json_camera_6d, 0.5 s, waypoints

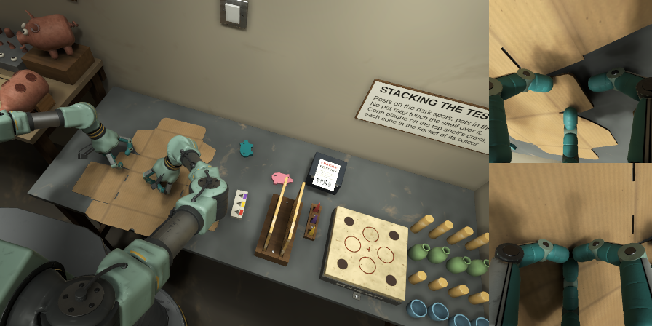R -320 77 1155, -54 50 68, -51 -83 21, 6, tips 0 -11 132, 10 6 133, -9 5 132. L -461 -12 1199, 24 59 77, -94 -8 35, 44, tips 0 31 133, 26 -15 133, -26 -15 133. Base. Camera 1034, 6 -54 -84
{"right": {"position": [-0.320, 0.077, 1.155], "rotation": [-0.669, 0.231, -0.707, -0.512, -0.832, 0.212], "gripper": 0.006, "thumb": [0.000, -0.011, 0.132], "index": [0.010, 0.006, 0.133], "middle": [-0.009, 0.005, 0.132]}, "left": {"position": [-0.461, -0.012, 1.199], "rotation": [-0.264, 0.802, -0.535, -0.935, -0.077, 0.345], "gripper": 0.044, "thumb": [0.000, 0.031, 0.133], "index": [0.026, -0.015, 0.133], "middle": [-0.026, -0.015, 0.133]}, "base": [0.000, 0.000, 0.000]}

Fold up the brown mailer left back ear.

{"right": {"position": [-0.323, 0.086, 1.166], "rotation": [-0.661, 0.230, -0.714, -0.513, -0.833, 0.207], "gripper": 0.018, "thumb": [0.000, -0.019, 0.139], "index": [0.010, 0.006, 0.132], "middle": [-0.020, 0.007, 0.138]}, "left": {"position": [-0.443, -0.014, 1.190], "rotation": [-0.265, 0.800, -0.539, -0.919, -0.041, 0.392], "gripper": 0.044, "thumb": [0.000, 0.031, 0.133], "index": [0.026, -0.015, 0.133], "middle": [-0.026, -0.015, 0.133]}, "base": [0.000, 0.000, 0.000]}
